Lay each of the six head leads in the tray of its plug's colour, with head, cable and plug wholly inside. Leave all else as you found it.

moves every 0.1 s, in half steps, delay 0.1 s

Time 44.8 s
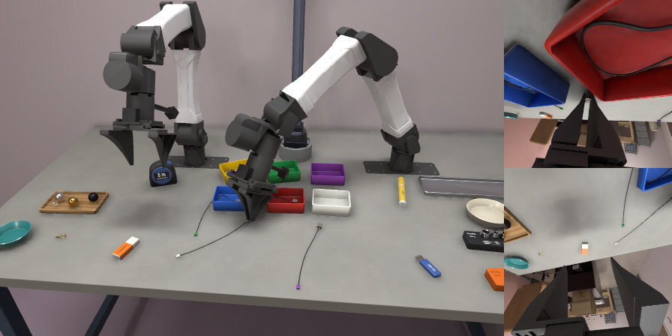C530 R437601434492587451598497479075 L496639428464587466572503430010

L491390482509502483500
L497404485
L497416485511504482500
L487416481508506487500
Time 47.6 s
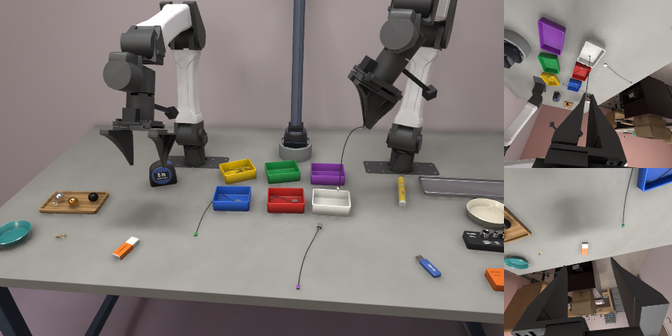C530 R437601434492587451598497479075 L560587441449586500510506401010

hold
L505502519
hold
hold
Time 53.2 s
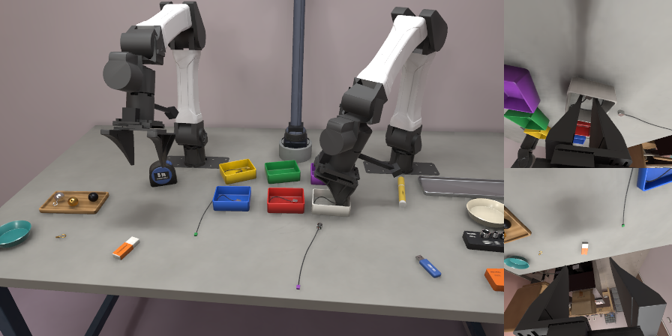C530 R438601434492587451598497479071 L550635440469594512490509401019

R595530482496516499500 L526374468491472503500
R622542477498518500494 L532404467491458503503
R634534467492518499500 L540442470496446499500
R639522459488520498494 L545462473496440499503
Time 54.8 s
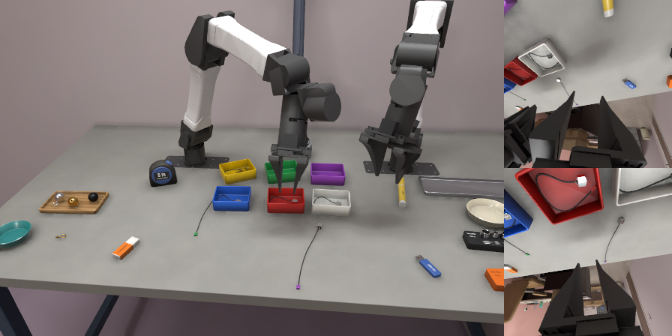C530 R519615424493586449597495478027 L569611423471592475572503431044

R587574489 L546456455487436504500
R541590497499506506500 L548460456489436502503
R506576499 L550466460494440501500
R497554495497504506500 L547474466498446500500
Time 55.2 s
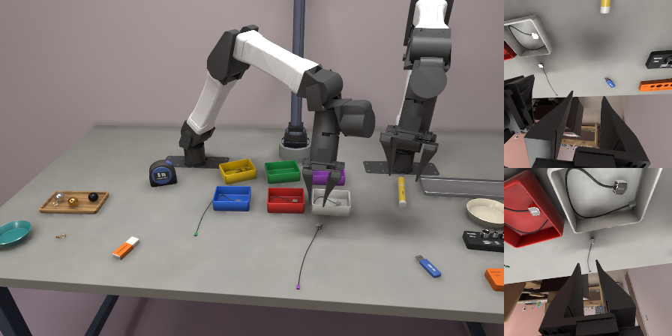C530 R536624423492586450597496477027 L576607418479591465589503455050

L537484474500460498500
hold
hold
L511498498
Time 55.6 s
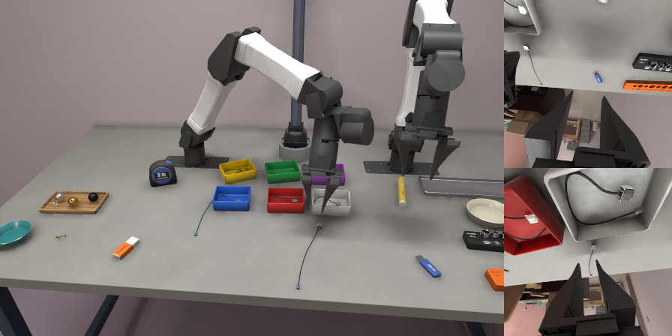C530 R535627424491586449597496477027 L580605414485590460596503471050

R501522492498504502500
R519524487492508490500
R536528480487512481500
R535544484487512481500
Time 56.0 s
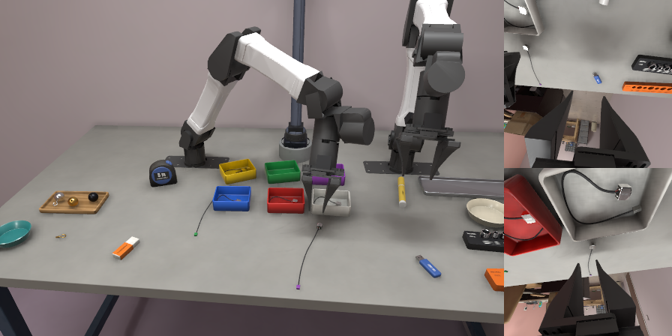C530 R536627423492585448597494476027 L580605415485591461596504472050

R524554490490508488500
R517558495
R510558500496504497500
R506554499
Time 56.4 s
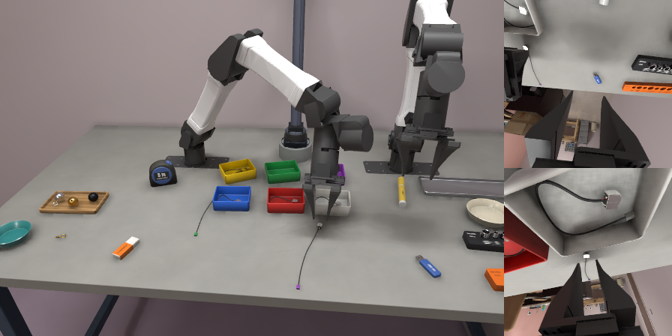C530 R539632422495584446596488473027 L581605415485591461596504472050

R506552501498502502500
R502552502
R499552504499502504500
R499546504
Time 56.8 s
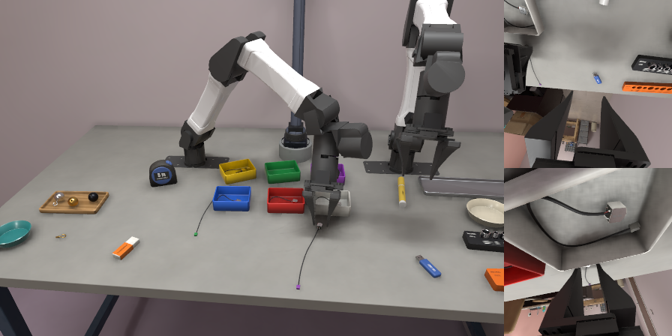C530 R539636422496584446595487473027 L581605415485591461596504472050

R499540504501502504473
hold
R499540504
hold
hold
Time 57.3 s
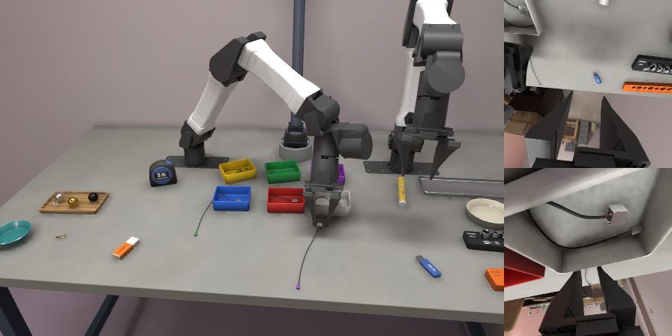C530 R539637422495583445595488473027 L581605415485591461596504472050

hold
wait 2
R494492497506498503500
R484446489507492505500
R477400480509486506500
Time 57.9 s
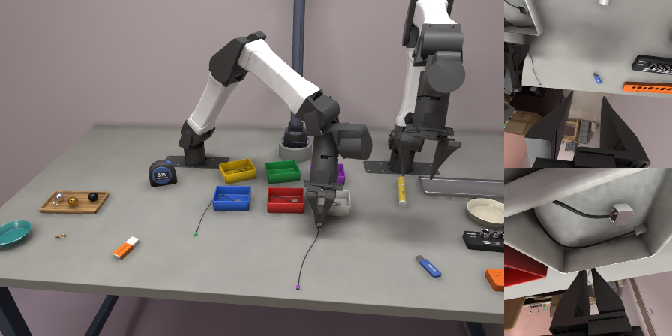C530 R538637422494583445596489473010 L581605415485591461596504472050

R477360472508476503500
R472342465506468501500
R465342467506458503500
R463350469505448505500
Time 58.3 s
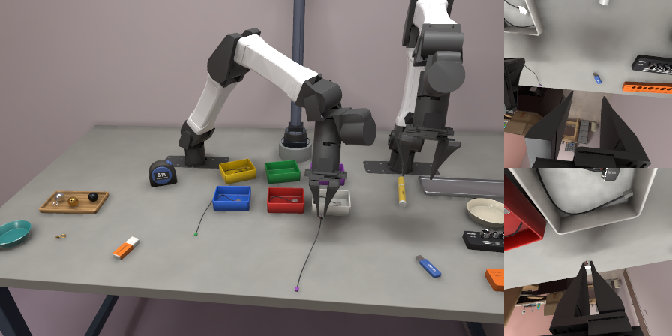C530 R537624417497584446597490478010 L581605415485591461596504472050

R468362464505438507500
R467384458503436507500
R469408458501434506500
R475438494501436506500
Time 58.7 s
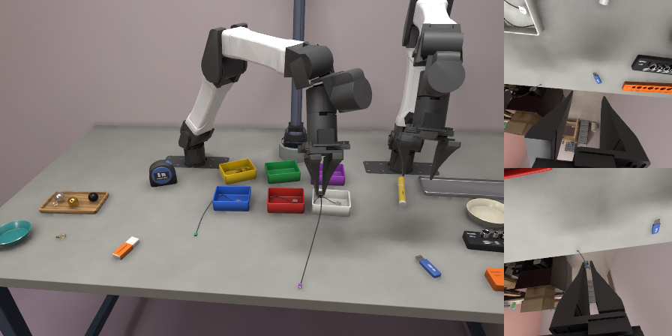C530 R533603408508582444599489499010 L581605415485591461596504472050

R485462540504436511500
R494458592508434512500
R498428630505436507500
R509400656496436497500
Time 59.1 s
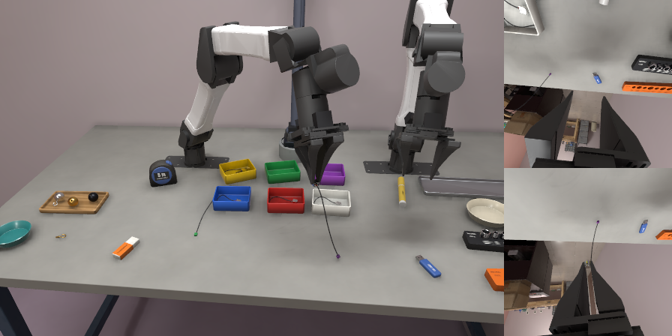C530 R531596406519582447597492523010 L581605415485591461596504472050

R519396672492436490500
R517426680494436491500
R512462673495438495500
R508494662498440500500
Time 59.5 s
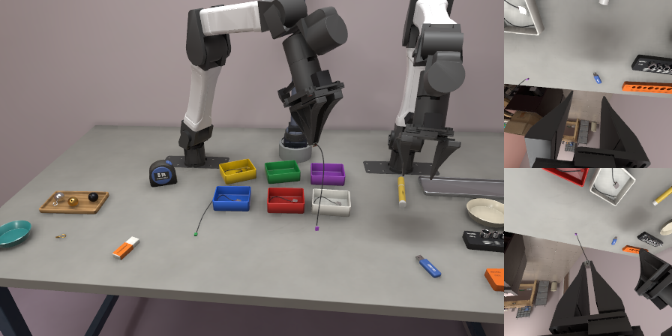C530 R533582429535580452586492550010 L581605415485591461596504472050

R509506656498442500500
R513504655497442495500
R515500657497442493500
R514496651495442491500
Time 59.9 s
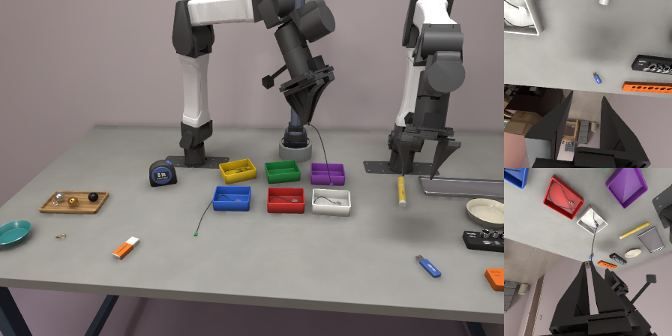C530 R533583453544582464570494571010 L581605415485591461596504472050

R512498638497444491500
R508500617497448491500
R505500596497454493500
R506498572499464494500
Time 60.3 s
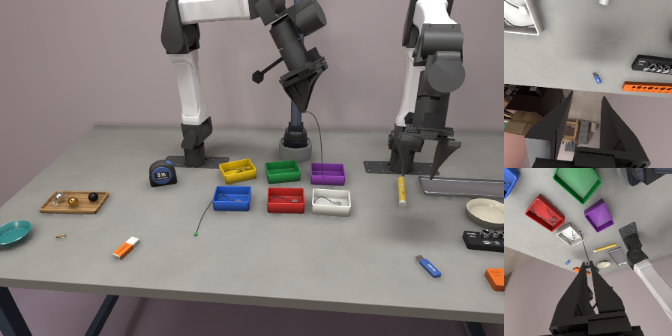C530 R534584475553581476549494587010 L581605415485591461596504472050

R505496552499472494500
hold
R503496519499486494500
hold
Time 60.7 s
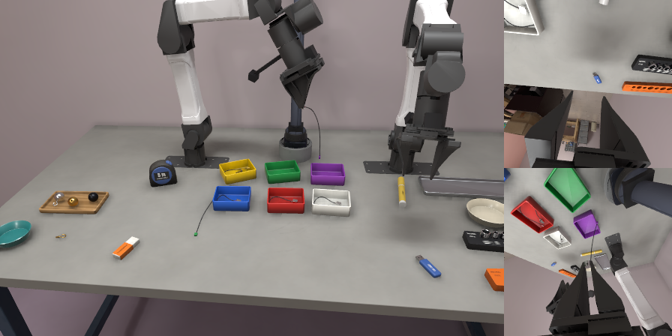C530 R534585483556581483537494593010 L581605415485591461596504472050

R504494511
hold
hold
hold
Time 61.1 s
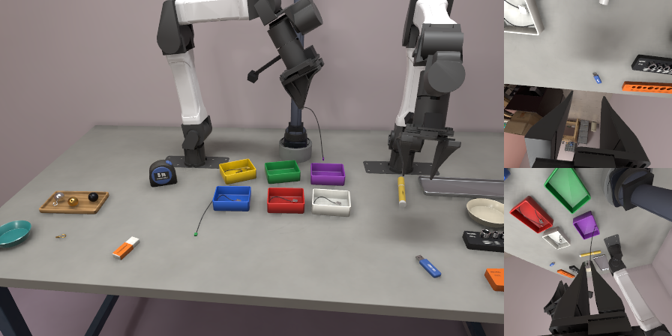C530 R534585483556582484535495594010 L581605415485591461596504472050

hold
hold
hold
hold
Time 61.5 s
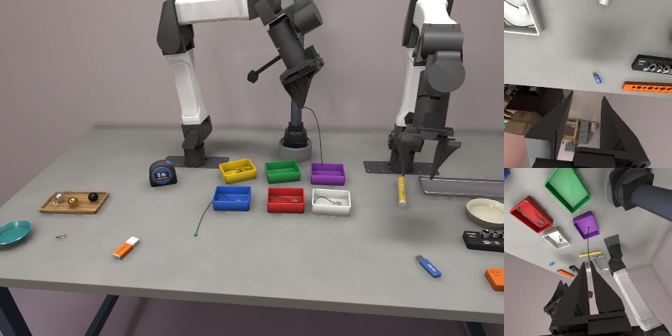C530 R534585483556582484535495594010 L581605415485591461596504472050

hold
hold
hold
R500506514502494488500
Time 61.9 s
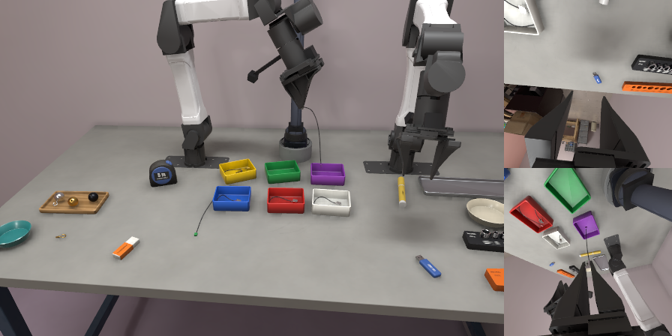C530 R534585483556582484535495594010 L581605415485591461596504472050

R491520515503494484500
R475532504500494486500
R466534488500496488500
R476528473498502487500
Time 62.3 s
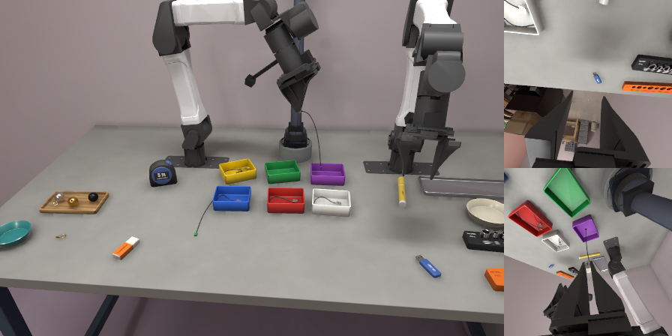C530 R531589484557581485534494594010 L581605415485591461596504472050

R494530466496512489500
R522546479499518494500
R552560495502524500500
R583558502504532501500
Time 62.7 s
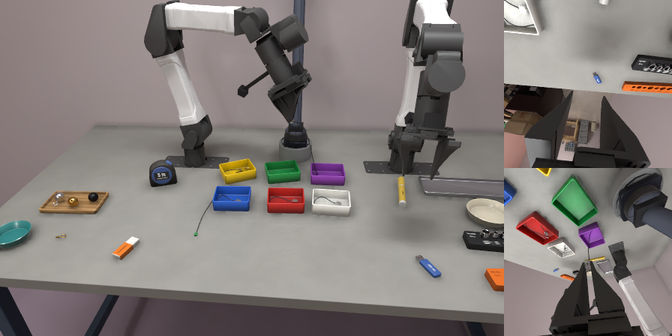C530 R527594481557581483537493593010 L581605415485591461596504472050

R606556509506534501500
R591562500508528503500
R566556483508522503500
R542552469506514501500
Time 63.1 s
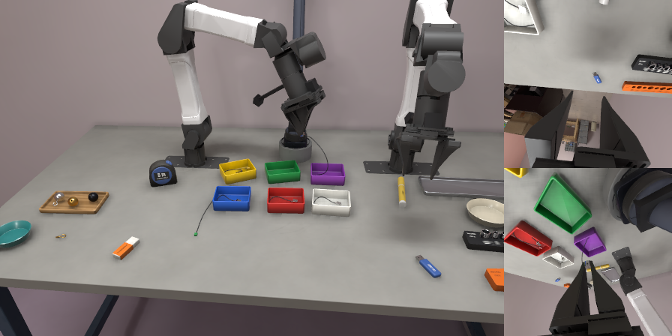C530 R536606484549585481547493588010 L581605415485591461596504472050

R531550471502504500500
R554530479501496496500
R582514496497488491500
R597508515498478489500
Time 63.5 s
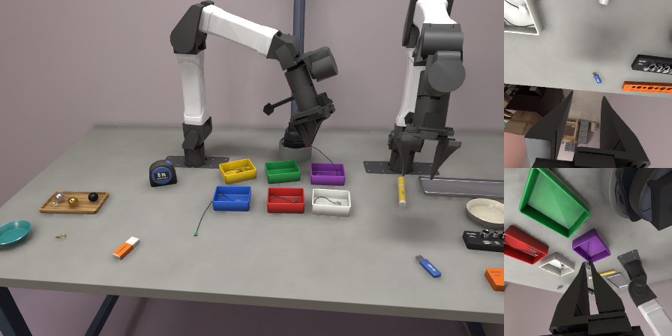C530 R540613480545587481552492585010 L581605415485591461596504472050

R603500528497472485500
R567508546497468483500
R520526558498466487500
R481542562499464494500
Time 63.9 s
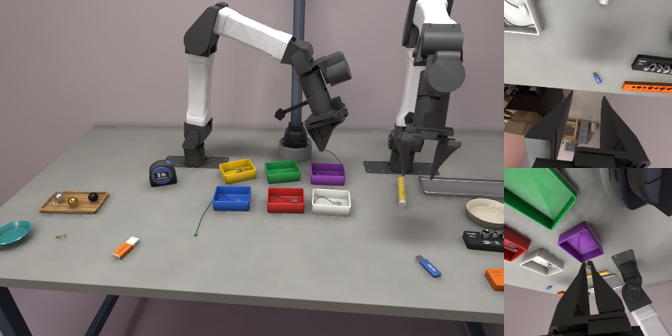C530 R550616483548586483544492589010 L581605415485591461596504472050

R457554559500464502500
R476532532501464506500
R521506498501468504500
R558492459500472500500
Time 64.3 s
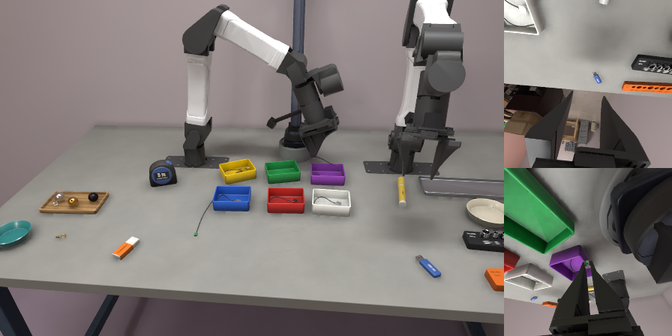C530 R544625490546588491531494595010 L581605415485591461596504472050

R575498434500476502500
R550528422499482504500
R510560429500486510500
R476574451
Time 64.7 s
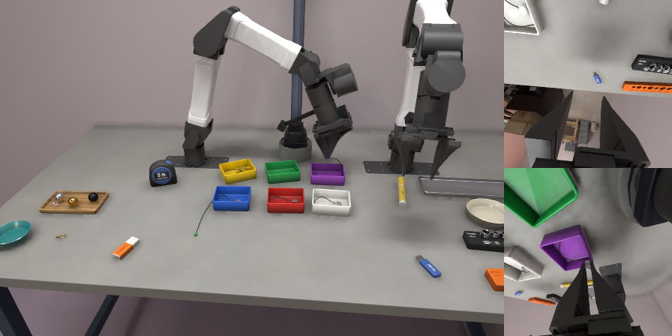C530 R554624483549587493523495597010 L581605415485591461596504472050

R468570472502488511500
R470558489503490507500
R478546496503492505500
R492532499
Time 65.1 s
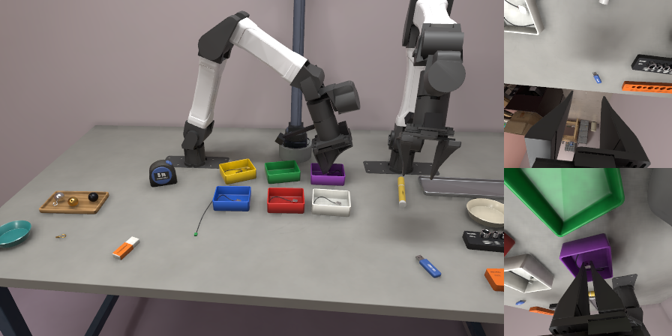C530 R550632476543590494521496598010 L581605415485591461596504472050

R500522498502496498510
R502518498502496498509
hold
hold
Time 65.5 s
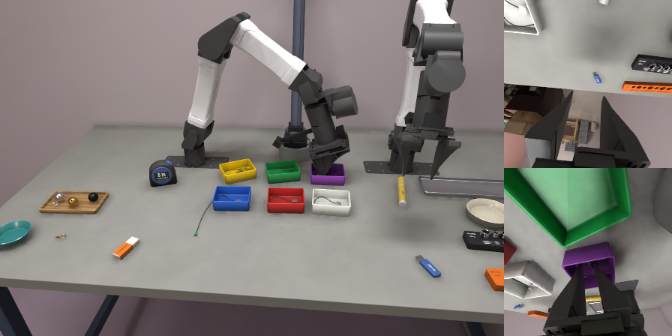C530 R549634476543590495519496598019 L581605415485591461596503472050

hold
hold
hold
hold
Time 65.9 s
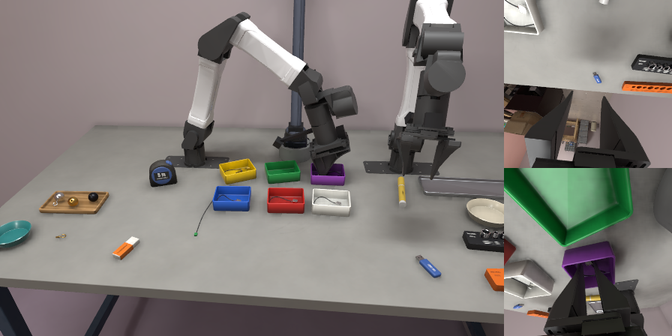C530 R549634476543590495519496598019 L581605415485591461596503472050

hold
R489472502504500503500
R483430503503504505500
R476398496502518502500
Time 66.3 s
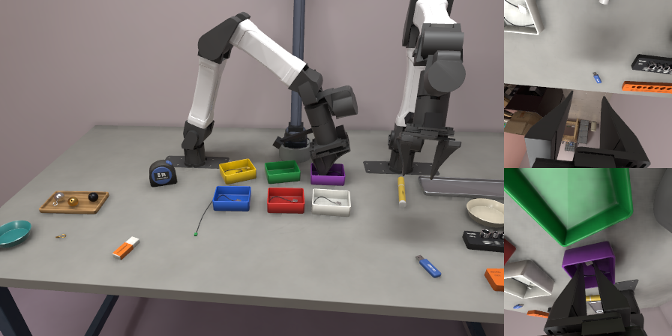C530 R549634476543590495519496598019 L581605414485591461596503472050

R472378487498536498500
R458392483497550495500
R434426480496562499500
R415462477498568502500
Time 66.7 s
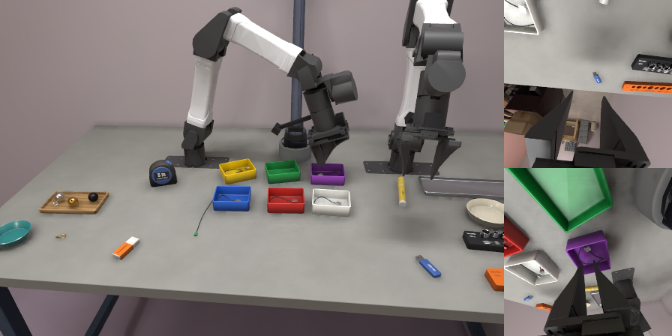C530 R547622476543590492527495596019 L581605414485591460596503472050

R403486475500570502500
R388502476501572504500
R388502476500572502500
R392498479500570502500
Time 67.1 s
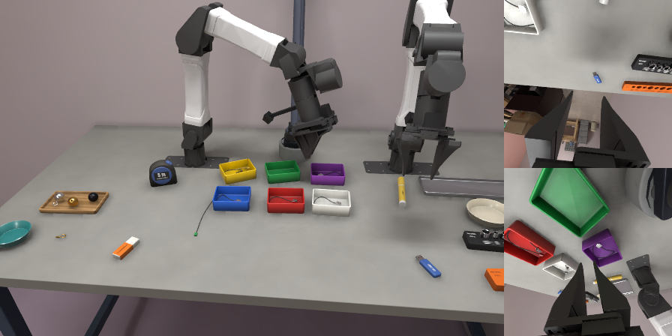C530 R536617473540589481552495585019 L581605414485591460596503472050

R391498483498568502503
R389500483500566502500
R385504484500566502500
R385506484499564504500
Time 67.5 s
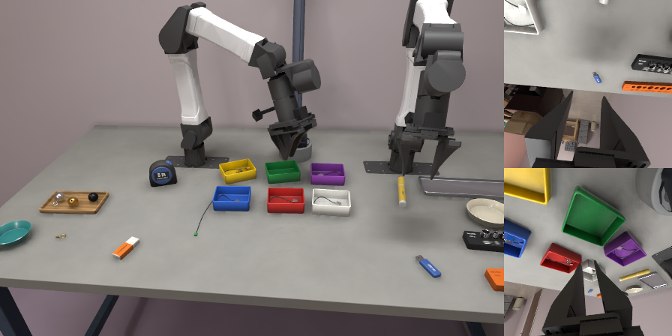C530 R523617471534589470574494566022 L581605414485591460596503472050

R385508484499564504500
R389508487499564504500
R389510487499564504500
R386510488499562504500
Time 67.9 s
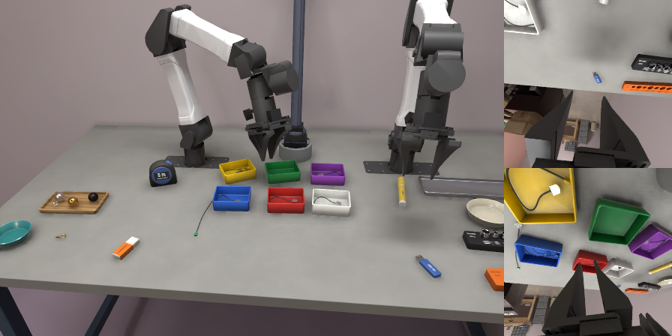C530 R509617469526589462590493543022 L581605414485591460596503472050

R388510488499562504500
R388510488499560504500
R390510489501560504500
R389514487499560504500
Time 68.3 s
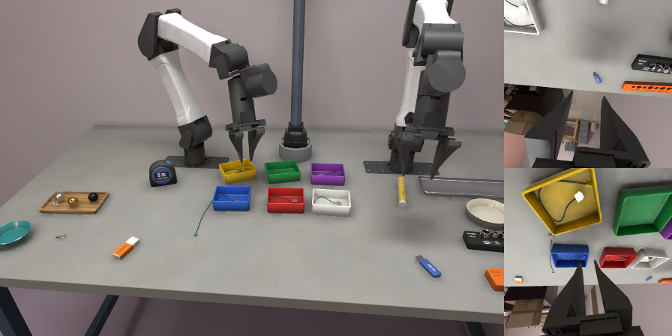C530 R495617466516588456598491517022 L581605414485591460596503472050

R391520485500560502500
R410528482496560499500
R436536483496558497500
R468552486496550497500
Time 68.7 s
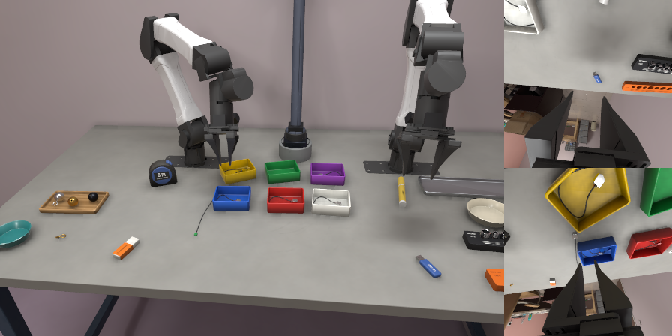C530 R483618463505588452599490492022 L581605414485591460596503472050

R490562488498540498500
R500554490
R502540490498518500500
R502522490
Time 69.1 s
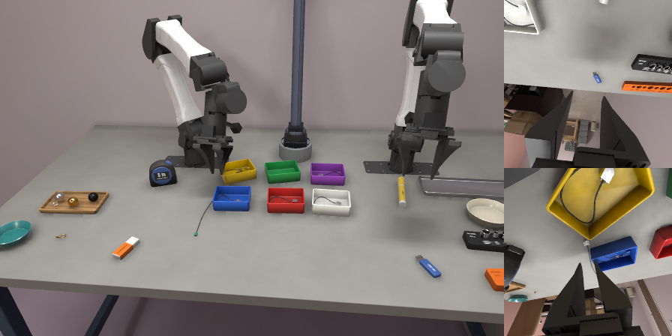C530 R477626463494589454595491470022 L581605414485591460596503472050

hold
R501508492496504501500
R499508494
R499510494
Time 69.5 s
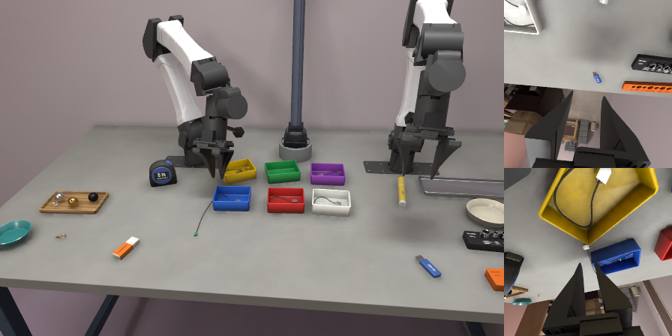C530 R477628463494589454594490467022 L581605414485591460596503472050

R505522493496502501500
R510536490494504499500
R510548492
R505552493
R505544493
